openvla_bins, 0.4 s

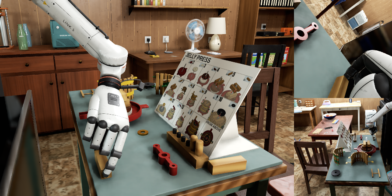R -122 166 678, -33 93 18, 36 30 -88, 67, tips 21 5 177, 21 125 178, 9 62 95, -14 58 85, -30 58 77. Base. Camera 414, 0 -95 -31

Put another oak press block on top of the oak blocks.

127 101 135 128 112 121 97 128 128 128 128 128 128 128 129 125 127 129 125 128 129 126 128 128 128
